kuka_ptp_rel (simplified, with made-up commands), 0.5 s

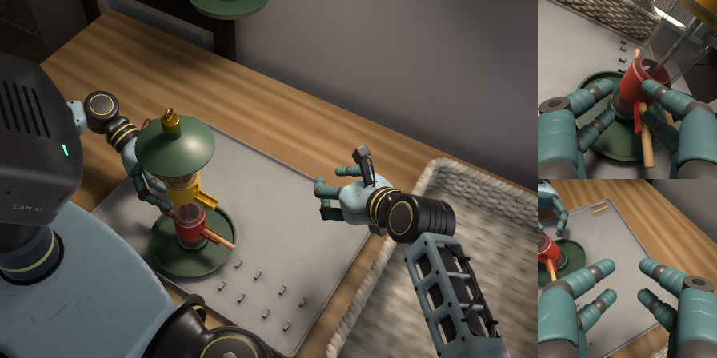R joints 83 82 -87 124 114 -40 56, 462 -169 218, 36 70 -61, 89 -46 -1, 23, tips 18 -20 131, 19 20 131, -19 19 131, -19 -20 131. L joints 15 56 -37 105 125 -66 28, 366 106 91, -16 -93 -34, -90 0 43, 26, tips 19 21 131, 19 -21 131, -19 -21 131, -19 25 131. Torso joints 687. Base. Camera -49 -355 970, 50 31 -81, 54 -84 1

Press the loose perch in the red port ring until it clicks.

R: PTP_REL {A1 -0.02, A2 0.20, A3 -0.01, A4 0.19, A5 0.01, A6 0.07, A7 -0.06}
R: GRIP(23.1)
L: PTP_REL {A1 -2.17, A2 11.43, A3 5.25, A4 8.62, A5 0.12, A6 5.39, A7 6.60}
L: GRIP(26.0)
L: SET_ring({ring_x 0.0, ring_y 1.8, ring_z 0.1})
